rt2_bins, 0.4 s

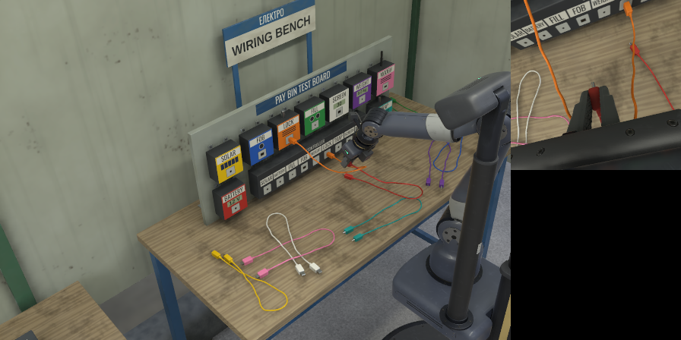R 431 81 185, 50 -1 -87, -1 -100 1, 14. Base. Camera -602 1150 1242, 67 -46 -58, -62 -78 -8

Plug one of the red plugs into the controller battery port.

0 175 179 95 128 127 130 255 128 128 128
